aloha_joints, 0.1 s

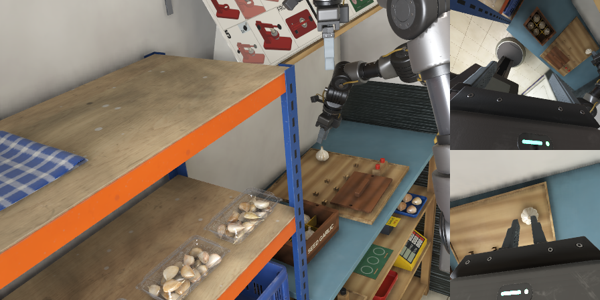R joints 97 50 -123 56 -50 13 -69, 655 -585 958, 33 -4 -94, -12 -99 0, 24. L joints 165 -14 -141 66 -8 94 -127, 426 -44 1463, 0 0 -100, 34 -94 0, 110. Torso joints 790. Base. Camera 53 1015 1811, 49 -75 -45, -86 -49 -12
[2.875, -0.239, -2.455, 1.145, -0.143, 1.640, -2.216, 1.00, 1.701, 0.867, -2.154, 0.976, -0.870, 0.230, -1.213, 0.22, 0.790, 0.000, 0.000, 0.000]

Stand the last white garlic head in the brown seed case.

[2.877, -0.238, -2.454, 1.149, -0.143, 1.639, -2.216, 1.00, 1.678, 0.861, -2.158, 0.933, -0.844, 0.246, -1.231, 0.22, 0.790, 0.000, 0.000, 0.000]
